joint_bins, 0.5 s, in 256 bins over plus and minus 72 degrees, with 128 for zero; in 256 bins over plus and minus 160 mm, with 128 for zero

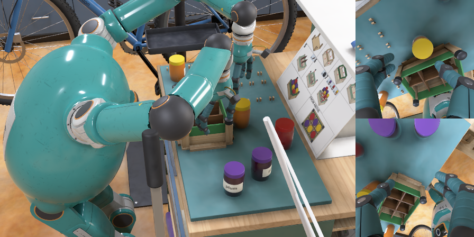R joints 148 80 -99 120 -57 87 35, 395 -191 1058, 0 1 -100, -87 -50 0, 76, tips 0 -47 146, 12 46 147, -12 46 146. L joints 135 42 -87 81 -64 91 -53, 508 8 1042, 0 0 -100, -50 -87 0, 77, tips 0 47 145, 12 -46 146, -12 -46 147. Torso joints 411. Base. Camera 177 -1278 1935, 8 78 -62, 99 -13 -4

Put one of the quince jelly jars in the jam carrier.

118 149 124 121 116 133 100 155 128 128 128 128 128 128 128 128 128 127 122 127 125 127 126 130 156 128 128 128 128 128 128 128 128 128 128 128 128 128
